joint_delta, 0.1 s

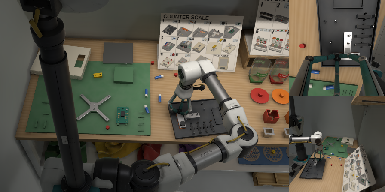R joints 88 66 -82 90 -94 89 43, 558 -366 819, 0 0 -100, -95 32 0, 17, tips 0 -14 198, 14 8 199, -12 8 199. Torso joints 256. Base. Camera -349 -182 2161, 59 -1 -81, 5 -100 5

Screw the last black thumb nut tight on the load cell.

R503501498500501501866529t500533485i457472474m544479475 B500500500
